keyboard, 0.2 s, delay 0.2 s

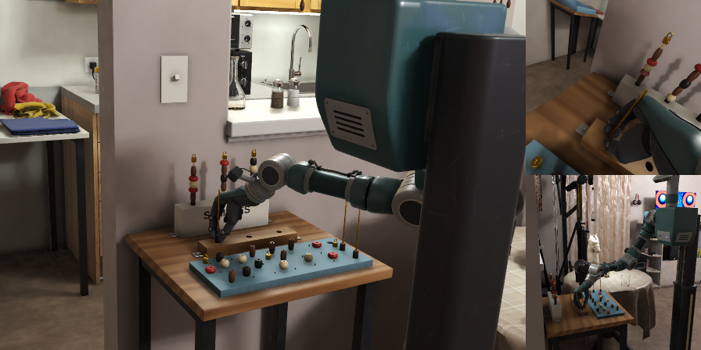R -78 530 1388, -27 96 -11, -62 -9 78, 5, tips 16 36 124, 24 56 126, 7 57 125, -11 42 57, -22 41 52. Base. Camera 574, 1 26 96, 100 -5 0

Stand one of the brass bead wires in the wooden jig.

> z2 thumb 0 -3 0 index 0 2 0 middle 0 2 0
